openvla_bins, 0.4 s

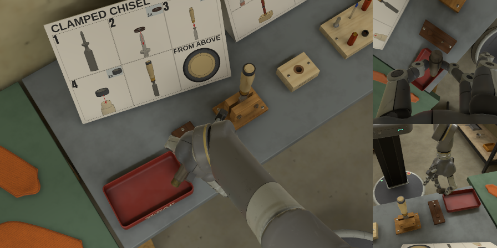R 14 81 1227, -15 14 98, 86 50 6, 25, tips 0 -25 175, 30 108 170, 0 23 177, -30 106 172. Camera 2106, -1 -36 -93

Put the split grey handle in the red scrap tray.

90 146 134 76 129 156 17 128 128 128 128 128 128 128 128 128 128 128 128
